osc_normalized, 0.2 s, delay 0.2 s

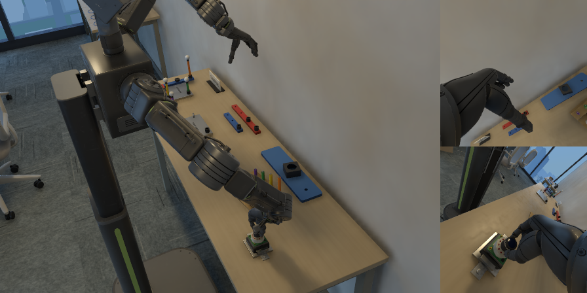R 295 -404 75, -1 1 -100, -12 99 1, 11, tips 11 23 104, 15 55 105, 5 38 58, -8 35 52, -18 34 47. L 474 -15 482, 0 0 -100, -100 0 0, 81, tips 13 10 103, 18 -89 104, 3 -90 105, -11 -90 102, -24 -88 86. Base. Camera -116 -1227 1079, 29 76 -58, 90 -42 -9

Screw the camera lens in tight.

[0.000, 0.000, 0.000, 0.000, 0.000, 0.000, 0.54, -0.001, -0.025, 0.000, 0.008, 0.026, 0.002, 0.000, 0.000, 0.000, 0.000, 0.000, 0.000, 0.000, 0.000, 0.000, 0.000, 0.000, 0.000, 0.000, 0.000, 0.000, -1.00, 0.000, 0.000, 0.000, 0.000, 0.000, 0.000, 0.000, 0.000, 0.000, 0.000, 0.000, 0.000, 0.000, 0.000, 0.000, 0.000, 0.000, 0.000]
